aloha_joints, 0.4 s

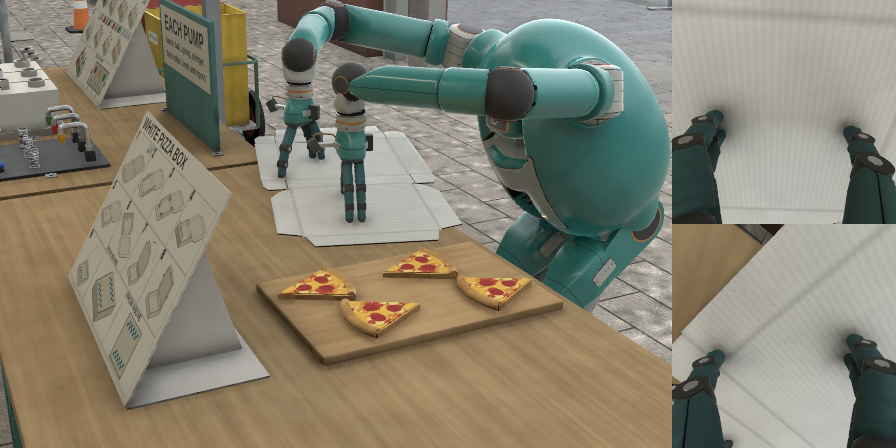R joints 126 63 -86 93 -79 84 21, 564 -156 16, 1 0 -100, -81 -59 -1, 126, tips 0 -75 145, 12 75 146, -12 75 146. L joints 125 55 -83 88 -80 86 -48, 572 110 16, 0 0 -100, -31 -95 0, 126, tips 0 76 145, 12 -74 146, -12 -74 147. Torso joints 305. Base. Camera 1320 1634 647, -40 -84 -37, -90 43 0
[2.186, 0.962, -1.453, 1.537, -1.397, 1.510, -0.838, 1.00, 0.000, 0.076, 0.145, 0.012, -0.074, 0.146, -0.012, -0.074, 0.147, 2.199, 1.095, -1.504, 1.631, -1.377, 1.474, 0.371, 1.00, 0.000, -0.075, 0.145, 0.012, 0.075, 0.146, -0.012, 0.075, 0.146, 0.305, 0.000, 0.000, 0.000]

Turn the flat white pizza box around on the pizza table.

[2.188, 0.746, -1.444, 1.104, -1.417, 1.547, -1.288, 0.94, 0.000, 0.074, 0.146, 0.012, -0.072, 0.147, -0.012, -0.071, 0.148, 2.216, 1.119, -1.547, 1.614, -1.362, 1.445, 0.560, 1.00, 0.000, -0.075, 0.146, 0.012, 0.072, 0.147, -0.012, 0.072, 0.148, 0.304, 0.000, 0.000, 0.000]
